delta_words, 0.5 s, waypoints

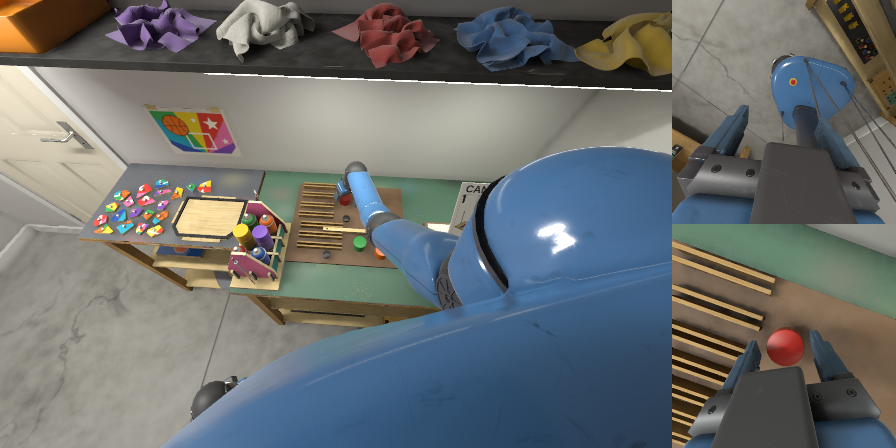R 39 836 675, -14 94 30, 90 0 43, 70. L -261 856 -47, 0 100 0, 86 0 51, 94. Base. Head -28 58. Camera 1741, 0 85 53, 100 0 0

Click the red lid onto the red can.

R down 24 tipaway 0 L right 0 B500500500 E500500
